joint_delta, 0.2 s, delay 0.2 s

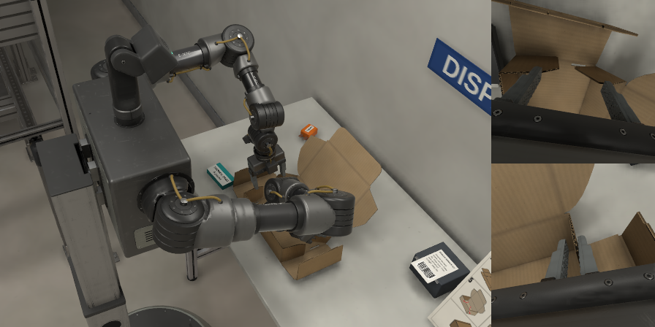R joints 78 10 -121 104 -75 -69 15, 551 -138 949, 77 -7 -64, -5 -100 6, 16. L joints 91 11 -118 105 -63 -16 94, 488 100 974, 18 1 -98, 98 3 18, 90. Torso joints 885. Base. Camera -132 -946 2260, 32 63 -71, 91 -42 4

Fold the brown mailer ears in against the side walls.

R567555522560579615398518 L492500500486502521487484 B500500500
